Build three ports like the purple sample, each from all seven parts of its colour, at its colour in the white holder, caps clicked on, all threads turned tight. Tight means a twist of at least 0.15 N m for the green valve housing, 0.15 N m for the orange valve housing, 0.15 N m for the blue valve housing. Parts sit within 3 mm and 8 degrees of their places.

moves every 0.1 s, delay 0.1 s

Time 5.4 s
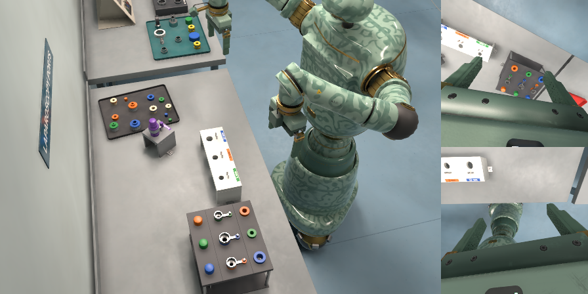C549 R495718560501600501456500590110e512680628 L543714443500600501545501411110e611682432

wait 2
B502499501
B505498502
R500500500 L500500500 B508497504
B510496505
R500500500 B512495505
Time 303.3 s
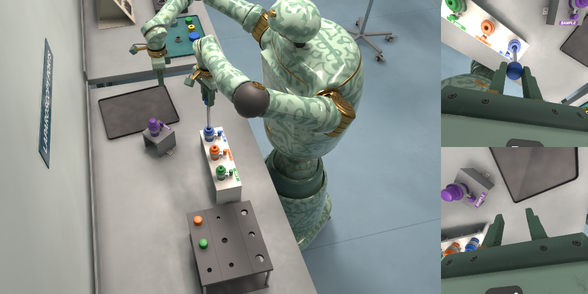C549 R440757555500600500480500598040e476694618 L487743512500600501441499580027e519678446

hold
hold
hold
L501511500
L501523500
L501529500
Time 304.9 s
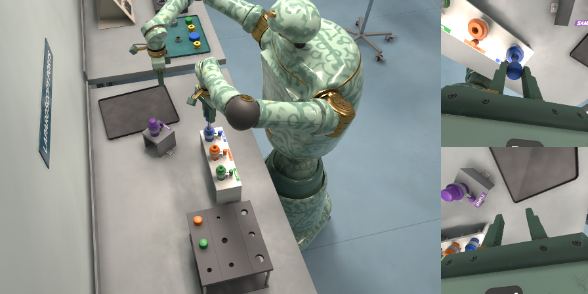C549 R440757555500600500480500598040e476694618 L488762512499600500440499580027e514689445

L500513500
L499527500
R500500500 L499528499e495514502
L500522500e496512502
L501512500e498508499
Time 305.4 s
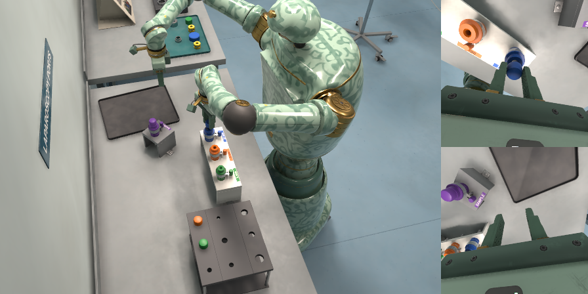C549 R440757555500600500480500598040e476694618 L487772512500600500440499580027e511696446

hold
hold
L501499500
hold
hold
L501500500500500500515
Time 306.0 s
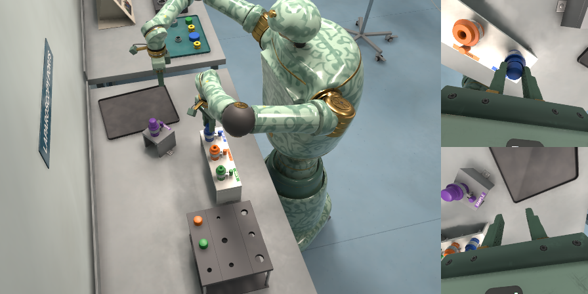C549 R440757555500600500480500598040e476694618 L487774512499600501440499580027e511696446

hold
hold
hold
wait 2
L500485500
L500472496
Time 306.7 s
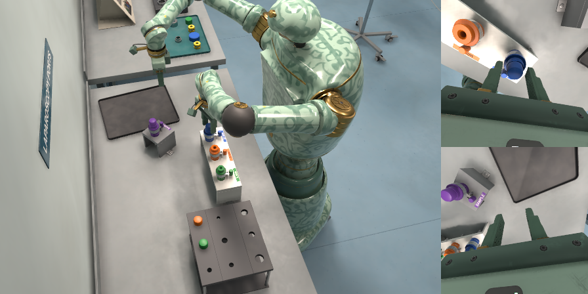C549 R440757555500600500480500598040e476694618 L487770511499600501440499580042e512695446

L499470480
L498476462
L497486449
L496495441
L496499439
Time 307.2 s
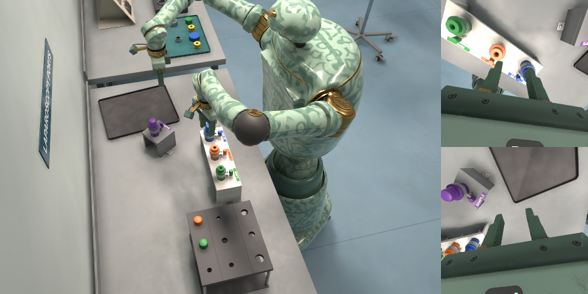C549 R440757555500600500480500598040e476694618 L486761490499600501440499580042e522691427

L497500439
L497501439e529508464
L497501439e530507468
L496500439
L496500439
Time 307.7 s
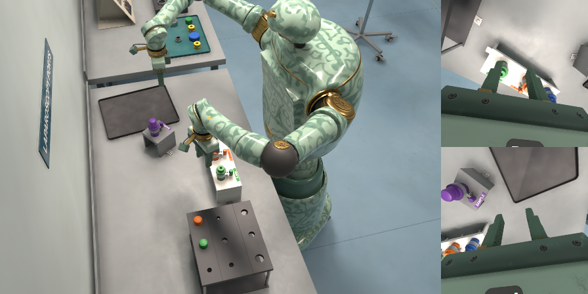C549 R440757555500600500480500598040e476694618 L484761456499600501440499580042e539696408

L496501439
L496501439
L495501439
L496502442
L497506453499500500500e510506494
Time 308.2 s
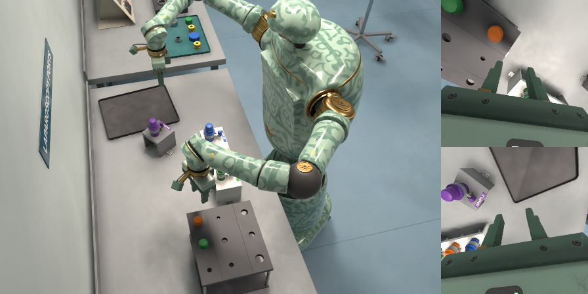C549 R440757555500600500480500598040e476694618 L482762422499600501440499580042e552703399

L498510467
L499506484
hold
L500500500
hold
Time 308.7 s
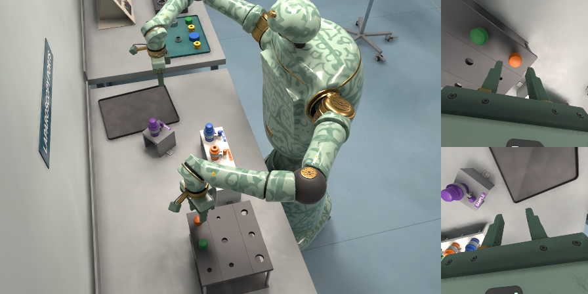C549 R440757555500600500480500598040e476694618 L482765413499600500440499580042e553704398

hold
L500499501
hold
L500499501
L500499501
hold
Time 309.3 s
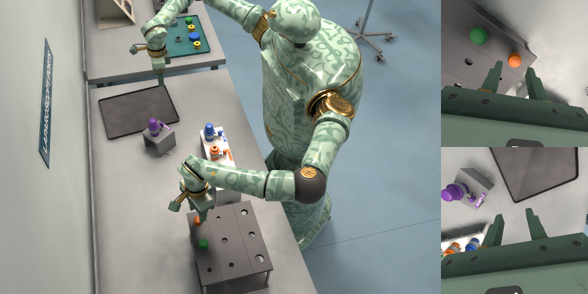C549 R440757555500600500480500598040e476694618 L481765413499600500440499580042e553704398

hold
L500510500
L499520499
L499522499
L500520500
L501512500
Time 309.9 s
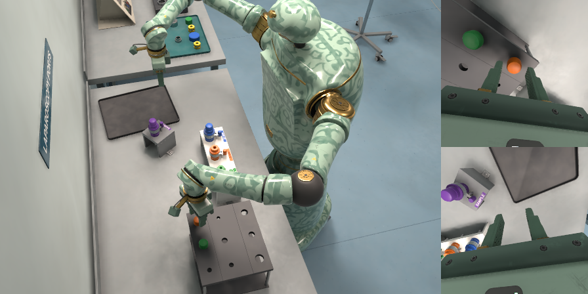C549 R440757555500600500480500598040e476694618 L481773413499600500440499580042e552709398

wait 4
L501500500
hold
hold
hold
L501499500500500500483
hold
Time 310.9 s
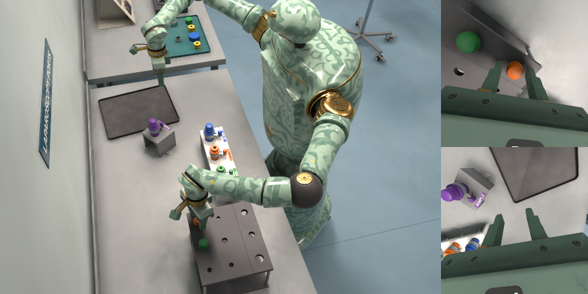C549 R440757555500600500480500598040e476694618 L481775413499600500440499580038e552709397

hold
hold
L500493500
L500480500
L500468500
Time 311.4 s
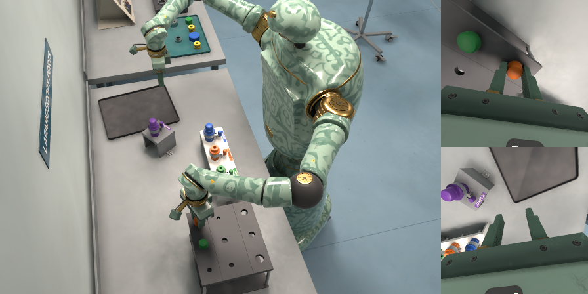C549 R440757555500600500480500598040e476694618 L481773412499600500440499580027e553708398

L501461500
L500458500
L500458500e500478504
L500458500e500477506
L500458501e498477507
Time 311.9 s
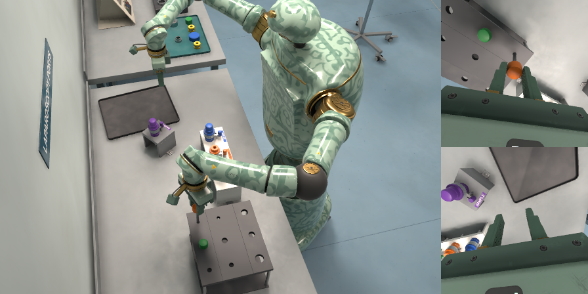C549 R440757555500600500480500598040e476694618 L481751412499600500441499580027e553697399

L502461507e499479507
L504467519
L506476534
L509486547
L511495555
